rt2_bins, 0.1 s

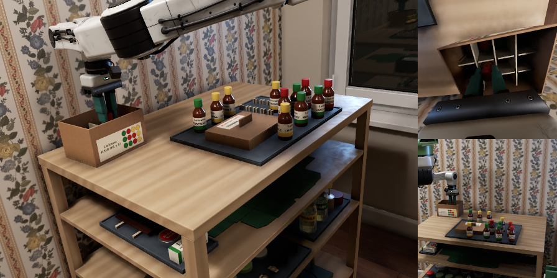R 937 105 93, 0 0 -100, -7 100 0, 23. Base. Camera 50 644 412, 64 -67 -38, -74 -66 -8

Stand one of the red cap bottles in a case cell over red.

0 128 128 128 128 128 128 153 128 128 128
